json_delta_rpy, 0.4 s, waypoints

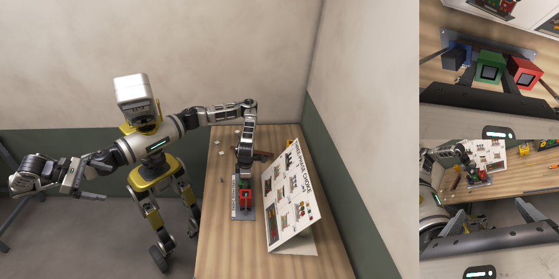R 246 -263 395, 38 72 -58, 83 -54 -13, 110. L 389 263 97, -1 0 -100, 72 -69 0, 52. Base. Camera 916 -293 988, -63 45 -63, 63 77 -8

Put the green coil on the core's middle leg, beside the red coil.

{"right": {"position": {"x": -0.3, "y": -0.1, "z": 0.1}}, "left": {"grip": 0.61}}
